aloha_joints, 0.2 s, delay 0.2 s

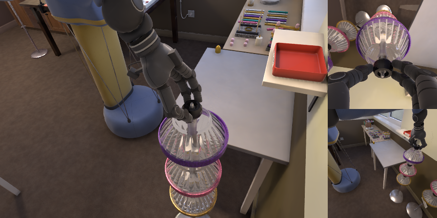R joints 105 65 -99 79 -69 6 1, 911 -638 1118, 43 12 -89, -25 97 1, 42, tips 0 -33 176, 15 31 178, -15 32 178. Torso joints 727. Base. Camera 1082 -972 1500, -42 56 -71, 85 51 -10
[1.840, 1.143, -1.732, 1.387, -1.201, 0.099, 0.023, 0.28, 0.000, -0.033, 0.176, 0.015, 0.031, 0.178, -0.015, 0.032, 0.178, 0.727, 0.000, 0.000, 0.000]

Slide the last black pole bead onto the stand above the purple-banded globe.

[1.843, 1.148, -1.764, 1.399, -1.169, 0.101, 0.031, 0.26, 0.000, -0.034, 0.176, 0.015, 0.032, 0.178, -0.015, 0.033, 0.178, 0.725, 0.000, 0.000, 0.000]
